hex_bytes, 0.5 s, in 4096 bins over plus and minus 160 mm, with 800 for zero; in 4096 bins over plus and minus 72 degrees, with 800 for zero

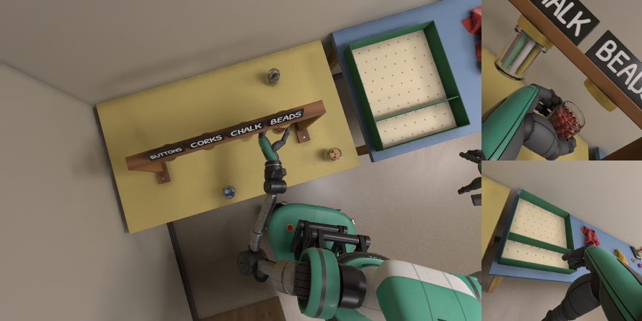R 694 895 22, 0 100 0, 14 0 99, 96, tips 15 -12 123, 21 106 124, 4 106 125, -13 107 122, -28 104 102. L 133 1003 196, 55 18 82, 83 1 -56, 48, tips 15 -17 124, 21 -79 125, 4 -80 125, -13 -80 121, -28 -76 109. Base. Camera 1247, -1 100 7, 100 1 0

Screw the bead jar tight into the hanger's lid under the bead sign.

8008008008008008000008008008008008008008008008008008008008008008008947FE7F67FE7F37F8A85800800800800800800800800800800800800800800800800800800
